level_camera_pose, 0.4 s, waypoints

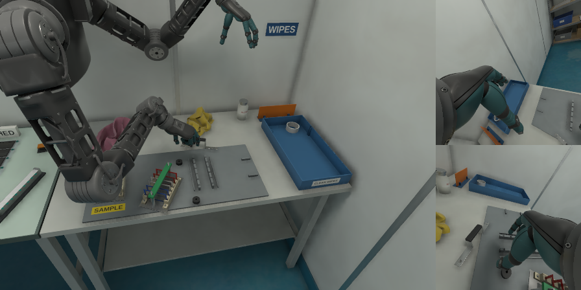R -91 665 822, 9 97 23, 99 -5 -16, 47, tips 15 4 125, 15 88 126, 6 44 73, -10 41 65. L 82 297 943, 4 99 -14, -87 10 49, 96, tips 15 12 123, 21 -106 124, 4 -106 125, -13 -107 122. Base. Camera 1568, 3 63 77, 100 -5 0
R477666455509597523599495484047t500500500i500500500m500500500r500500500 L520574486504599486413510549096t500500500i500500500m500500500r500500500 B500500500

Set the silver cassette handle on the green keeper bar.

R487671479510593535599495486052t500497500i500505500m500500501r500500501
